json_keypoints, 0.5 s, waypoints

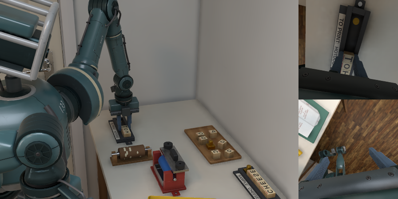R 395 -331 331, 0 0 -100, 0 -100 0, 110. L 20 561 32, -6 9 -99, 76 65 1, 27. Base. Camera 744 -711 830, -39 82 -42, 90 43 0
{"right": {"points": [395.4, -331.6, 451.0, 395.5, -266.5, 331.0, 395.4, -396.5, 331.0]}, "left": {"points": [27.1, 550.4, 151.7, 37.8, 576.5, 32.7, 2.3, 545.8, 32.0]}, "base": [0.0, 0.0, 0.000]}

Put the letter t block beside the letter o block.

{"right": {"points": [395.6, -331.6, 450.9, 395.6, -266.5, 331.0, 395.5, -396.5, 330.9]}, "left": {"points": [27.6, 549.5, 151.7, 42.4, 579.2, 32.8, -1.4, 541.3, 32.0]}, "base": [-0.1, -0.2, 0.000]}
